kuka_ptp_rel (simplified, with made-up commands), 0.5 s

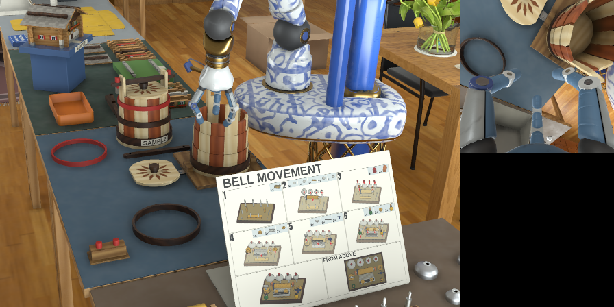R joints -43 25 19 104 -14 57 -134, 297 361 229, 1 -9 -100, -92 -39 2, 59, tips 0 -38 146, 32 19 147, -32 18 147. Torso joints 579. Base. Camera 341 1925 899, -5 -89 -44, -100 4 4

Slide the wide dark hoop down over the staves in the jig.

PTP_REL {A1 -9.16, A2 24.10, A3 -11.46, A4 -28.84, A5 5.67, A6 0.88, A7 34.71}
GRIP(70.0)
